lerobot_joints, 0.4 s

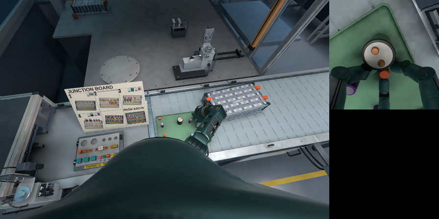R joints 43 26 57 40 -77 95, 458 -255 21, 0 0 -100, -82 -58 0, 25, tips 0 -21 152, 18 10 152, -18 10 152. Torso joints 827. Base. Camera 96 -5 855, 50 -4 -87, -8 -100 0
{"j1.pos": 42.6, "j2.pos": 25.8, "j3.pos": 57.0, "j4.pos": 39.9, "j5.pos": -76.7, "j6.pos": 94.8, "grip.pos": 17, "thumb_x.pos": 0.0, "thumb_y.pos": -20.7, "thumb_z.pos": 152.3, "index_x.pos": 18.1, "index_y.pos": 10.4, "index_z.pos": 152.3, "middle_x.pos": -17.6, "middle_y.pos": 10.1, "middle_z.pos": 152.0, "t1.pos": 827.3, "forward.pos": 0.0, "left.pos": 0.0, "turn_left.pos": 0.0}

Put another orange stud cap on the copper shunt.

{"j1.pos": 42.6, "j2.pos": 25.8, "j3.pos": 57.1, "j4.pos": 40.0, "j5.pos": -76.7, "j6.pos": 94.7, "grip.pos": 11, "thumb_x.pos": 0.0, "thumb_y.pos": -15.7, "thumb_z.pos": 152.3, "index_x.pos": 14.1, "index_y.pos": 8.4, "index_z.pos": 152.3, "middle_x.pos": -14.6, "middle_y.pos": 8.2, "middle_z.pos": 152.0, "t1.pos": 827.3, "forward.pos": 0.0, "left.pos": 0.0, "turn_left.pos": 0.0}
